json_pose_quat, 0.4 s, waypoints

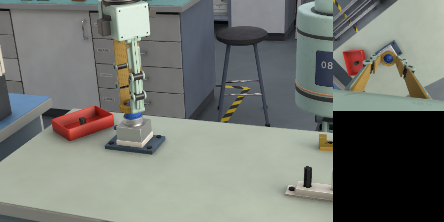R 773 -418 125, 0 0 -100, 66 75 0, 59. Camera 1909 165 608, -85 -37 -38, -37 93 -6
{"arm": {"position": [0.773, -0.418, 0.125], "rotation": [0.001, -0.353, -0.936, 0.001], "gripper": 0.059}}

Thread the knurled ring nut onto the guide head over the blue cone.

{"arm": {"position": [0.773, -0.418, 0.121], "rotation": [0.001, -0.354, -0.935, 0.001], "gripper": 0.047}}
